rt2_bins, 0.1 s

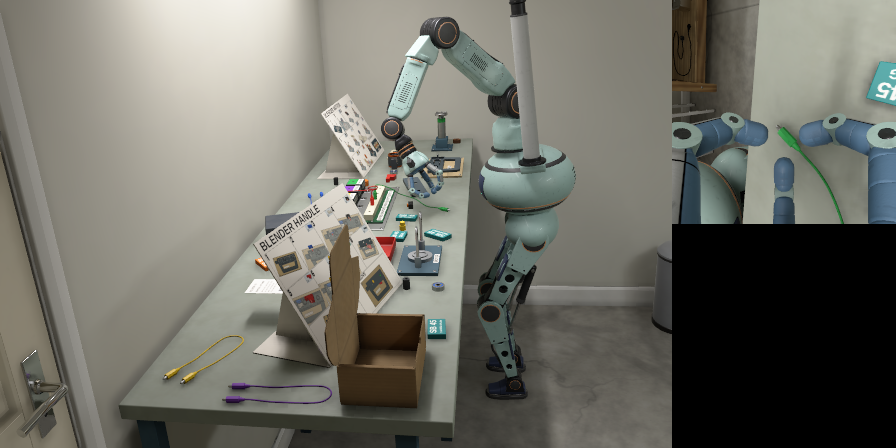R 233 348 929, -53 27 -80, 71 -37 -60, 30, tips 0 -23 133, 20 11 132, -20 12 133. Base. Camera 45 2482 1629, 22 -91 -34, -97 -21 -9

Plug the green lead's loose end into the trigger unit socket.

0 128 128 126 129 128 130 201 128 128 128 128 128 128 128 128 128 128 128 128
